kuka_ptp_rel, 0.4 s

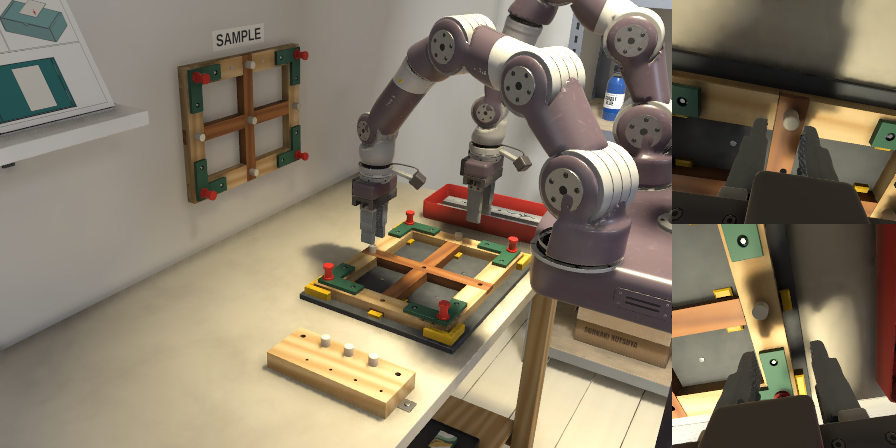R joints -8 17 26 121 0 15 7, 347 -151 86, 0 0 -100, 0 -100 0, 46. L joints -20 39 28 73 0 40 20, 497 33 64, 0 0 -100, 0 -100 0, 30. Torso joints 708. Base. Camera -147 1135 647, 51 -76 -40, -83 -56 2

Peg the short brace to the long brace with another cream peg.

R: PTP_REL {A1 0.05, A2 0.05, A3 -0.01, A4 -0.05, A5 0.07, A6 0.03, A7 -0.12}
L: PTP_REL {A1 7.69, A2 -10.85, A3 5.18, A4 11.92, A5 -0.06, A6 -6.24, A7 -7.62}
